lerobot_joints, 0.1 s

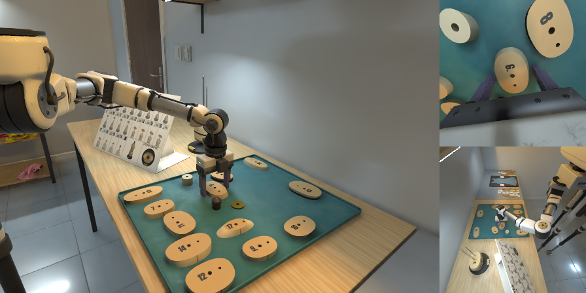R joints -63 86 105 113 -80 -78 38, 679 50 16, 0 0 -100, 100 1 0, 79. Torso joints 675. Base. Camera 280 -532 447, 54 76 -37, 82 -57 2
{"j1.pos": -63.1, "j2.pos": 85.7, "j3.pos": 104.8, "j4.pos": 112.9, "j5.pos": -80.2, "j6.pos": -78.0, "j7.pos": 38.1, "grip.pos": 72, "t1.pos": 675.2, "forward.pos": 0.0, "left.pos": 0.0, "turn_left.pos": 0.0}

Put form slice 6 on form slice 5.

{"j1.pos": -59.2, "j2.pos": 87.9, "j3.pos": 106.0, "j4.pos": 113.0, "j5.pos": -78.0, "j6.pos": -81.7, "j7.pos": 33.7, "grip.pos": 72, "t1.pos": 675.2, "forward.pos": -0.2, "left.pos": 0.0, "turn_left.pos": 0.0}
